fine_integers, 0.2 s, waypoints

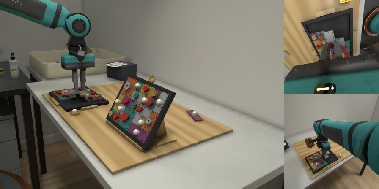R 466 -152 69, 0 0 -100, -98 20 0, 15. Camera -31 -959 354, 68 66 -32, 70 -71 3
46591,-15248,6885,-19835,24345,22,1505

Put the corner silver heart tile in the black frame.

46543,-15230,4900,-19835,24318,51,49
